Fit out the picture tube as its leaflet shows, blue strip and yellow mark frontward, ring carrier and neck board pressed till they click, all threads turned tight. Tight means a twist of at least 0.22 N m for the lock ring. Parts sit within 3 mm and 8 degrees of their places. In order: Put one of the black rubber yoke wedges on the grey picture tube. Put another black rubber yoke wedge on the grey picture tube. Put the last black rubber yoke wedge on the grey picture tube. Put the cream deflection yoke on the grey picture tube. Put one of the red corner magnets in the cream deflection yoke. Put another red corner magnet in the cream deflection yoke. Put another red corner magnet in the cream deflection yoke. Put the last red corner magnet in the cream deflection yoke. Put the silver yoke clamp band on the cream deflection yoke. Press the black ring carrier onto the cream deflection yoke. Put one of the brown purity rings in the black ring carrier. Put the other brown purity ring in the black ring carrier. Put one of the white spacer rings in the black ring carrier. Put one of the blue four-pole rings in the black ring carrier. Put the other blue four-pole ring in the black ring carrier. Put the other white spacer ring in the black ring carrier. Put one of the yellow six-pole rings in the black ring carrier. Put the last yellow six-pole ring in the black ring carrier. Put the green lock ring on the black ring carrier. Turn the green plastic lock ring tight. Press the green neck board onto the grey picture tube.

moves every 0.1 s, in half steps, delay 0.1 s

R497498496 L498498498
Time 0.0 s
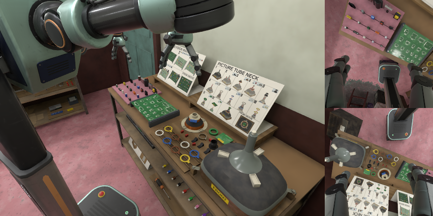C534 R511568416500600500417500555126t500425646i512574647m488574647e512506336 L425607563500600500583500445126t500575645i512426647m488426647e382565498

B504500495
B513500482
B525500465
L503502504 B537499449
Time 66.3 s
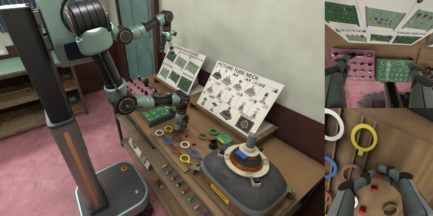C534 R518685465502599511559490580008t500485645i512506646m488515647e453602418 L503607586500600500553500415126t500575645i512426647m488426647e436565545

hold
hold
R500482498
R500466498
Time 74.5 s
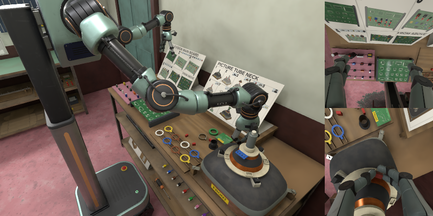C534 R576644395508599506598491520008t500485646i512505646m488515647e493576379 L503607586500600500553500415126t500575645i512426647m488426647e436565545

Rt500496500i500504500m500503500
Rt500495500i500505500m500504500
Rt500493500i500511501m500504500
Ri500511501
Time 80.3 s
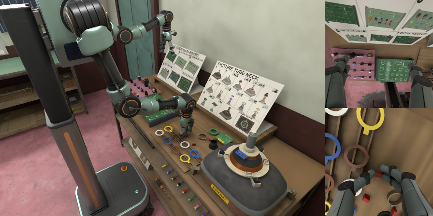C534 R524684456501599511559490580013t500483646i512511647m488514647e457601412 L503607586500600500553500415126t500575645i512426647m488426647e436565545

Ri500495500
Rt500502499i500499499m500497499
Rt500505499i500499499m500495499
hold
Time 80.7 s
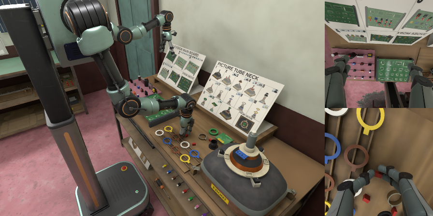C534 R524684456501599511559490580010t500483645i512506646m488513647e457601411 L503607586500600500553500415126t500575645i512426647m488426647e436565545

Rt500504499
Ri500499499m500494498
hold
Rt500504499i500499500
hold
R498496500
R498482500
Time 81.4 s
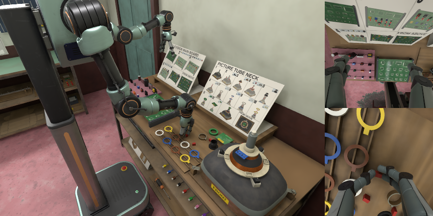C534 R524684456501599511559490580008t500484646i512505646m488513647e457601411 L503607586500600500553500415126t500575645i512426647m488426647e436565545

R498466498
R501454494500496498500
R504446485498492498500
R514440461494484501500
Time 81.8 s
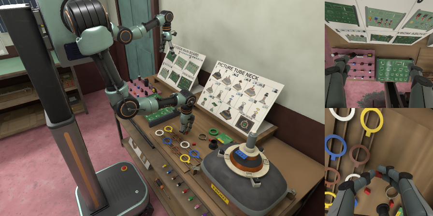C534 R524677455502599511557490582008t500484646i512505646m488513647e456602410 L503607586500600500553500415126t500575645i512426647m488426647e436565545

R525436437492478501500
R530438420490474500500
R531440414490472500500
R533440412489470498500
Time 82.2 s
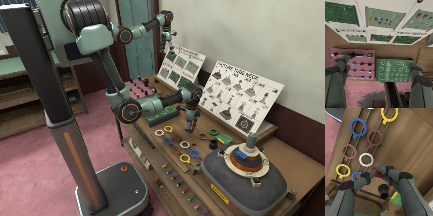C534 R529664442501600505543495590008t500484646i512505646m488513647e459601401 L503607586500600500553500415126t500575645i512426647m488426647e436565545

R535440411489470498500
R534440410489472498500
R533442412489472498500
R534444410489472496500
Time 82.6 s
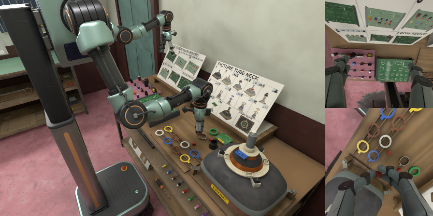C534 R537652423502600498523502597008t500484646i512505646m488513647e466595385 L503607586500600500553500415126t500575645i512426647m488426647e436565545

R536448407489472496500
R536456405491472493500
R533462402491472493500
R535466399491470493500
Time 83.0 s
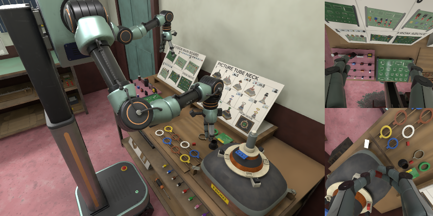C534 R545642403507599492503508600008t500484646i512505646m488513647e473584368 L503607586500600500553500415126t500575645i512426647m488426647e436565545

R535472401491472493500
R529480416493476495500
R522490436495482495500
R510508464497490496500
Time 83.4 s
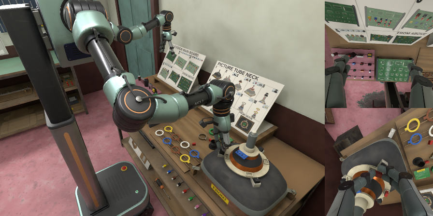C534 R552638384513598488484514598008t500484646i512505646m488513647e476569352 L503607586500600500553500415126t500575645i512426647m488426647e436565545

R504520485498496498500
R500516498
hold
hold
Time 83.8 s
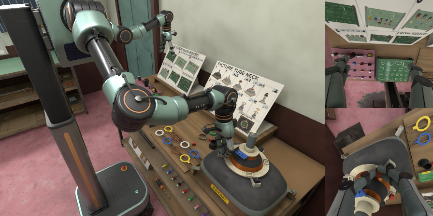C534 R554641381514598487481515597008t500484646i512505646m488513647e476568352 L503607586500600500553500415126t500575645i512426647m488426647e436565545

R496498501
hold
R498502498
R498504498
R498504498
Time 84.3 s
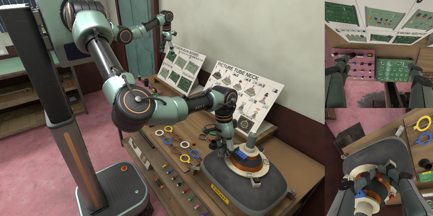C534 R554642381514598487481515597008t500484646i512505646m488513647e476568352 L503607586500600500553500415126t500575645i512426647m488426647e436565545

R496502501
hold
R494500503
R496500503
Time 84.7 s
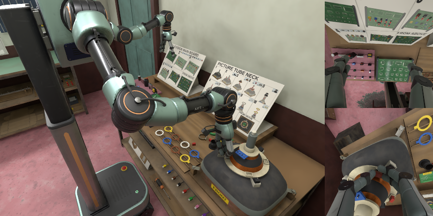C534 R553643381514598487481515597008t500484646i512505646m488513647e475569352 L503607586500600500553500415126t500575645i512426647m488426647e436565545

R496500503503500504500
R500502498510500513500
R505500493520500521500
R507500491528500526500
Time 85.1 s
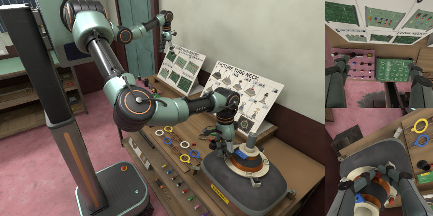C534 R553643381508599492481509598008t500484646i512505646m488513647e476570353 L503607586500600500553500415126t500575645i512426647m488426647e436565545

R505500491528498524500
R503502493518498513500
R500502498507500505500
hold
